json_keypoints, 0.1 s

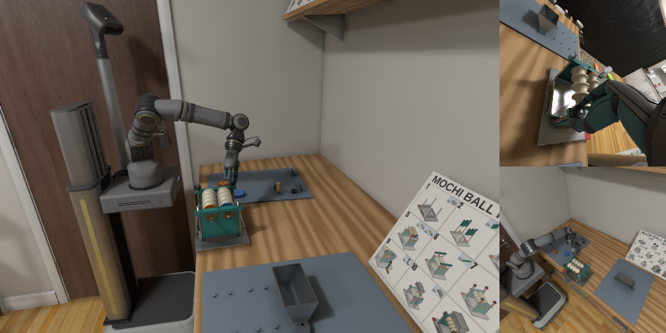R 419 -245 958, 0 0 -100, -52 -86 0, 16, tips 13 19 105, 13 59 105, 5 36 62. Base. Camera 379 -1203 1391, 10 93 -37, 99 -13 -5
{"arm": {"points": [418.6, -245.1, 1077.9, 428.3, -229.5, 957.9, 409.7, -260.2, 957.8], "thumb": [12.7, 19.4, 104.6], "index": [12.6, 59.5, 105.4], "middle": [5.1, 36.2, 62.0]}, "base": [0.0, 0.0, 0.000]}

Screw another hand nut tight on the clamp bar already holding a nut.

{"arm": {"points": [417.9, -245.9, 1078.6, 423.1, -228.3, 958.7, 413.4, -262.9, 958.5], "thumb": [13.0, 19.8, 104.6], "index": [12.3, 59.8, 105.3], "middle": [5.0, 36.2, 61.8]}}
